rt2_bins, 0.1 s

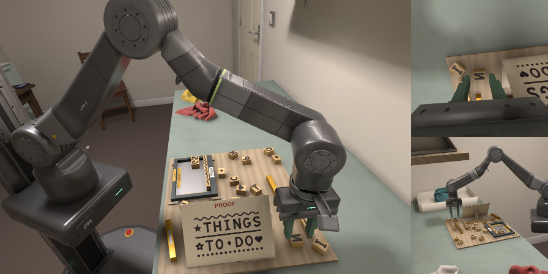R 713 58 61, 0 0 -100, -90 -44 0, 37. Base. Camera 681 -294 519, -38 76 -53, 92 39 -9

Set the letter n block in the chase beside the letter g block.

0 128 128 128 128 128 128 168 128 128 128
